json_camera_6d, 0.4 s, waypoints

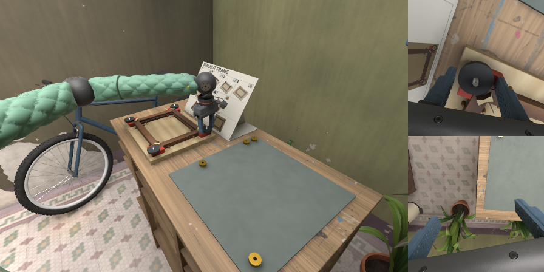R 320 -110 222, 3 84 54, -77 -33 55, 110. L 12 -37 904, 3 84 54, -70 40 -59, 58. Base. Camera 519, -3 -84 -54
{"right": {"position": [0.320, -0.110, 0.222], "rotation": [-0.637, 0.432, -0.638, -0.770, -0.329, 0.546], "gripper": 0.110}, "left": {"position": [0.012, -0.037, 0.904], "rotation": [0.710, 0.366, -0.601, -0.703, 0.401, -0.587], "gripper": 0.058}, "base": [0.000, 0.000, 0.000]}

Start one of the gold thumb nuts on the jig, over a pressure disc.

{"right": {"position": [0.320, -0.110, 0.222], "rotation": [-0.637, 0.432, -0.638, -0.770, -0.329, 0.547], "gripper": 0.110}, "left": {"position": [0.011, -0.049, 0.888], "rotation": [0.719, 0.361, -0.593, -0.694, 0.405, -0.595], "gripper": 0.058}, "base": [0.000, 0.000, 0.000]}
